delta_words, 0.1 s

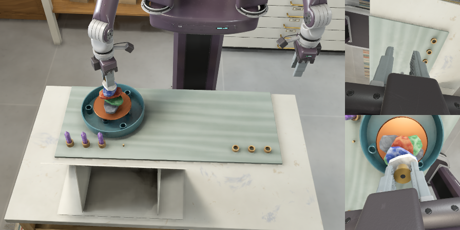R -213 1021 957, -1 100 0, -48 -1 88, 29. L 442 940 941, 0 100 1, -2 1 -100, 31. Base. Camera 1972, 1 79 62, 100 -2 0

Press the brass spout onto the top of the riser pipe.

R right 0 tipaway 0 open 12 L right 0 tipaway 0 B500500500
